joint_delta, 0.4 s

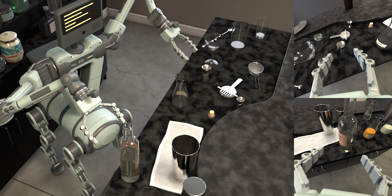R joints 108 58 -74 102 -107 78 -130, 669 -269 150, 79 7 -61, -3 -99 -15, 116. L joints 17 131 7 129 -91 52 61, 515 353 126, 78 19 -59, 19 -98 -7, 72. Torso joints 268. Camera 1415 -815 1119, -54 53 -66, 70 71 0

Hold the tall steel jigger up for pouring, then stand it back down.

R496494480502447483446500 L477498491518416479618500
